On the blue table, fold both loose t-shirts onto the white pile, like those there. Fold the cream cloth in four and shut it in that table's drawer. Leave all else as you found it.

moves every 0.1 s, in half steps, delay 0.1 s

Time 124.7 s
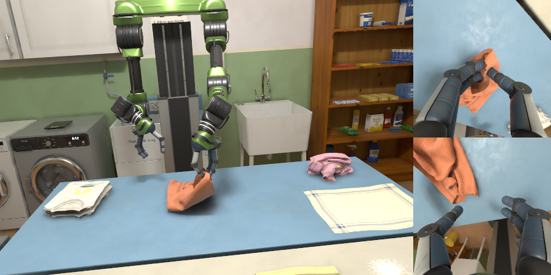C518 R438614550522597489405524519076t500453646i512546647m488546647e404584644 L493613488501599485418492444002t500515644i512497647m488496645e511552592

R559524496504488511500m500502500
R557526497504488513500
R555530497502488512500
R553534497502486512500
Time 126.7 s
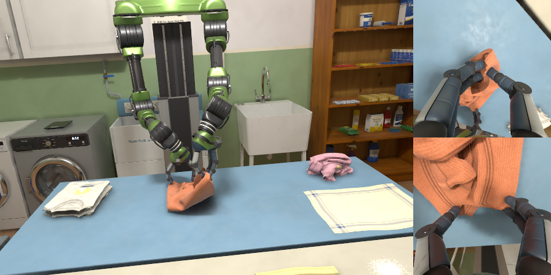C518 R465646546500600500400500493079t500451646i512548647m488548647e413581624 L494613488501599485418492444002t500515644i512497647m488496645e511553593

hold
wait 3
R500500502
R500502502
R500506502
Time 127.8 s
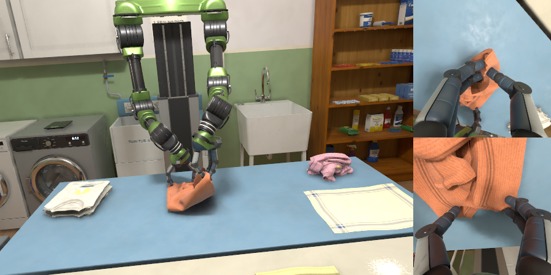C518 R465648546500600500400500493079t500451646i512548647m488548647e413581624 L494613488501599485418492444002t500515644i512497647m488496645e511553592

R500504502
R500504502
R500504502
R500504502
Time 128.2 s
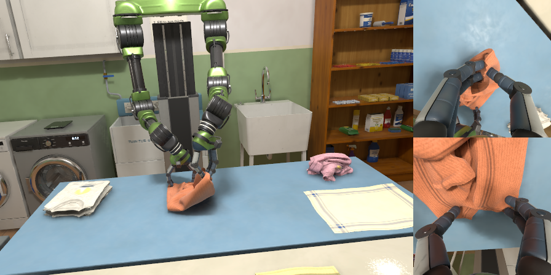C518 R465649546500600500400500493079t500451646i512548647m488548647e414581624 L494613488501599485418492444002t500515644i512497647m488496645e511553592

R500504502
hold
R500502502
hold
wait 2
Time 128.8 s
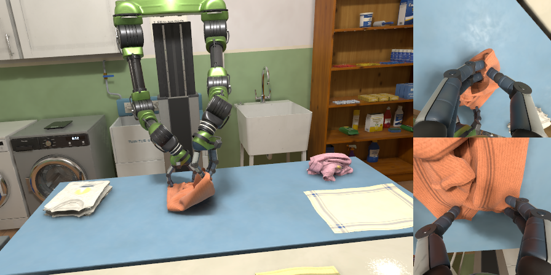C518 R465650546499600500400499493079t500451646i512548646m488548647e414581624 L494613488501599485418492444002t500515644i512497647m488496645e511553592

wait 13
Ri500500499
hold
Rt500498500i500502500m500502500
Rt500489500i500511500m500512499
R502502502t500481500i500522500m500523499
Rt500478500i500527499m500529498
R504502503i500523498m500525497
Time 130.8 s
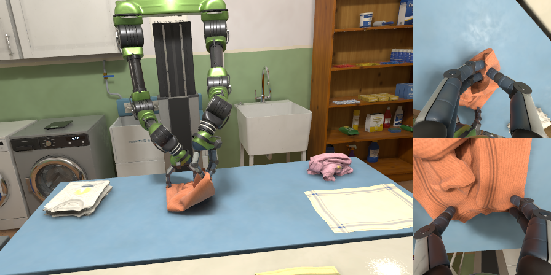C518 R465650546499600500400499493115t500435646i512566647m488568646e414581624 L494613488501599485418492444002t500515644i512497647m488496645e511553592

R504502503t500488499i500520495m500519495
Rt500492498i500512495
R504500503t500494498i500499500m500496501
R504502503i500491504m500489505
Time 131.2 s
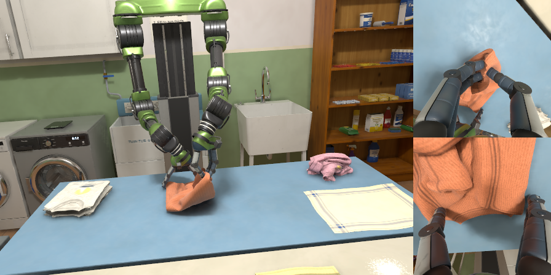C518 R465650546500600500400500493126t500422645i512584642m488585642e414581624 L494613487501599485418492444002t500515644i512497647m488496645e511553592

R506502503i500490504m500489504
R504504503
R504504503t500501501
R504504503t500502501
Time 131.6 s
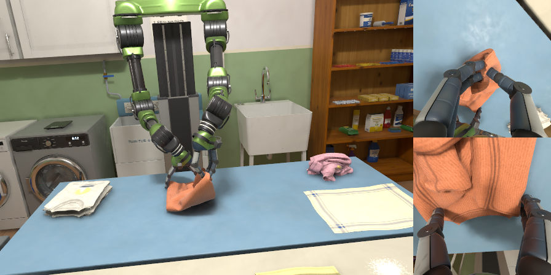C518 R466651547500600500400500493126t500421644i512575646m488574646e414580624 L494613488501599485418492444002t500515644i512497647m488496645e511553592

R504506503
R504504503t500503501
R504504503t500503501
R504504503t500503501
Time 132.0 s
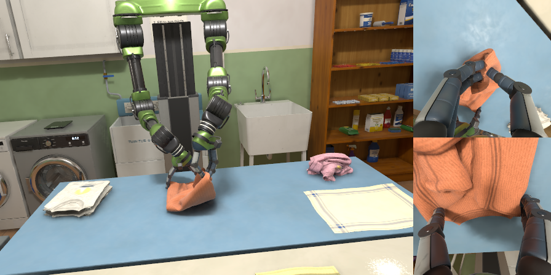C518 R467651547501600500400501493126t500423645i512574646m488574646e414580623 L493613488501599485418492444002t500515644i512497647m488496645e511553592

R504504503t500503501
Rt500503501
hold
Rt500503501
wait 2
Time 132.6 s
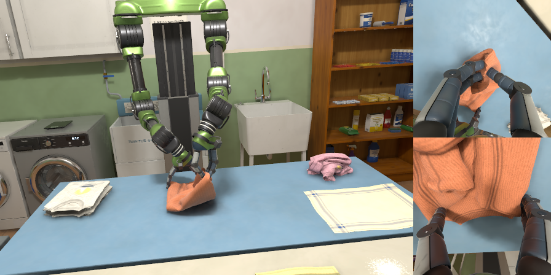C518 R467651547501600500400501492126t500425645i512574646m488574646e414580623 L494613488501599485418492444002t500515644i512497647m488496645e511552592

R498496500
R498486498
R497474493t500503502
R495460491
R494452489t500499500
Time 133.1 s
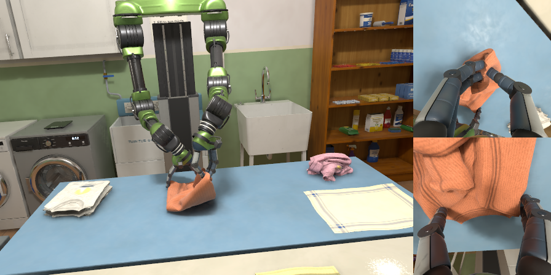C518 R467648545500600500400500493126t500427647i512574646m488574646e414580623 L494613487501599485418492444002t500515644i512497647m488496645e511553592

R494448489
R494448489t500498499
R494450489
R494450487
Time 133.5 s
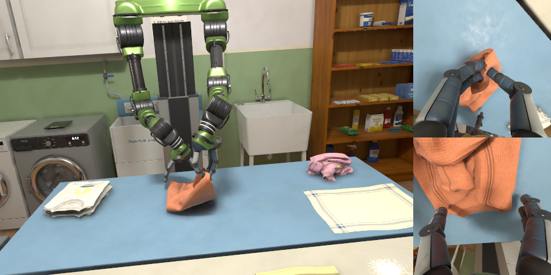C518 R466640543500600500400500493126t500425646i512574646m488574646e414580622 L494613488501599485418492444002t500515644i512497647m488496645e511553593

R494450487
R496454489500500502500
R495460491
R497470495
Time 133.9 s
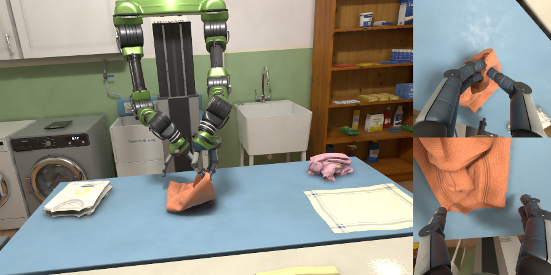C518 R465633541499600500400499492126t500425646i512574646m488574646e415579620 L494613487501599485418492444002t500515644i512497647m488496645e511553592

R499478496
hold
hold
hold
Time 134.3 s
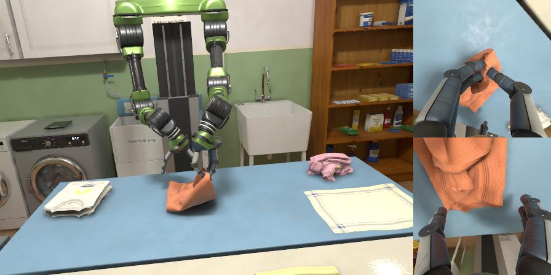C518 R465630540499600500400499493126t500425646i512574646m488574646e415579620 L494613488501599485418492444002t500515644i512497647m488496645e511553593

R500498502
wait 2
R494498499499500496500t500508500i500491500m500491500 L501492506
R490496496497502491500t500512500i500488500m500487500 L502488512
R483496491494502485500i500488500m500488500 L501480518
R478494486493504479500t500510499i500489500m500489500 L502472523
